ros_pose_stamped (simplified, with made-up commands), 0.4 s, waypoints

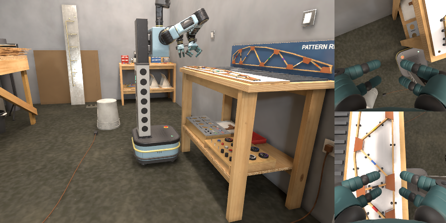R 334 -114 957, 0 -50 -87, -100 0 0, 33, tips 19 -25 110, 19 25 109, -19 25 109, -19 -25 109. L 338 242 937, 16 -6 -98, -34 -94 0, 33, tips 19 25 109, 19 -24 109, -19 -25 109, -19 25 109. Base. Camera -324 -1829 998, 23 93 -28, 97 -24 0
right_pose: {position: {x: 0.3343, y: -0.1143, z: 0.9570}, orientation: {x: 0.682, y: -0.683, z: 0.184, w: 0.182}}
right_gripper: {position: 0.0334}
right_thumb: {thumb_x: 0.0186, thumb_y: -0.0250, thumb_z: 0.1097}
right_index: {index_x: 0.0186, index_y: 0.0246, index_z: 0.1094}
right_middle: {middle_x: -0.0186, middle_y: 0.0248, middle_z: 0.1093}
right_ring: {ring_x: -0.0186, ring_y: -0.0249, ring_z: 0.1094}
left_pose: {position: {x: 0.3382, y: 0.2417, z: 0.9371}, orientation: {x: 0.981, y: -0.174, z: 0.086, w: 0.015}}
left_gripper: {position: 0.0330}
left_thumb: {thumb_x: 0.0186, thumb_y: 0.0248, thumb_z: 0.1095}
left_index: {index_x: 0.0186, index_y: -0.0244, index_z: 0.1090}
left_middle: {middle_x: -0.0186, middle_y: -0.0250, middle_z: 0.1092}
left_ring: {ring_x: -0.0186, ring_y: 0.0246, ring_z: 0.1092}
base: {forward: 0.0000, left: 0.0000, turn_left: 0.000}

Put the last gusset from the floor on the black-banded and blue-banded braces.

finished: true
